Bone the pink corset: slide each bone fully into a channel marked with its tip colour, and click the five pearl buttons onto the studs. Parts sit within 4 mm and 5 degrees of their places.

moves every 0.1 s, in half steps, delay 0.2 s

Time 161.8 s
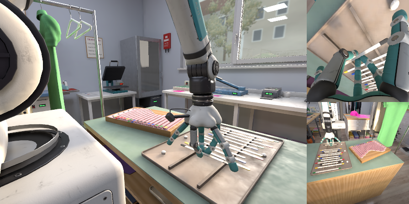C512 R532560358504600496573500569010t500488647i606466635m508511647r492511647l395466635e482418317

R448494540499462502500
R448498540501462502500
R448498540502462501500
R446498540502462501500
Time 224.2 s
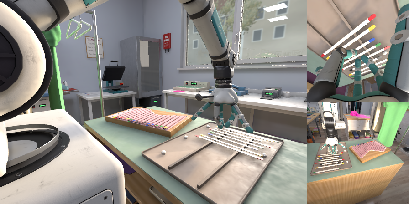C512 R565556393504600496576500565017t500484647i612463629m510513647r490513647l391465633e501439335

R474538431
R479542445
R488538466
R490530481
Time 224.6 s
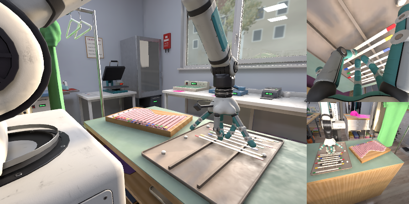C512 R561564381504600496576500565017t500484647i612463629m510513647r490513647l391465633e500436331

R489518487
R494506492
hold
hold
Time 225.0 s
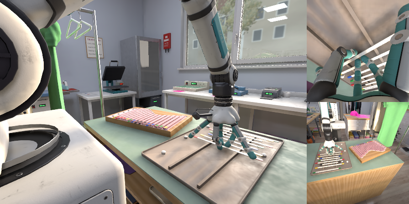C512 R559569378504600496576500565017t500484647i612463629m510513647r490513647l391465633e501436331

hold
Rt500503500m498497500r503497500
Rt500505500m497496500r503496500
Rt500505500m497495500r504495500
Rm496495499r504495499
Rt500502498m498498498r502497498
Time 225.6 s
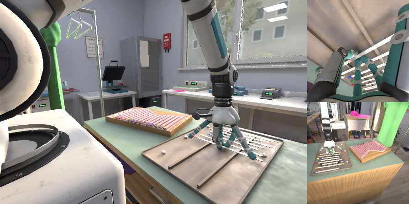C512 R559569378504600496576500565011t500487647i612463629m508511647r492511647l391465633e501437331

Rt500503498i497501503l498499498
Ri495502504
Ri495502504m499499499l499500499
Ri496501503
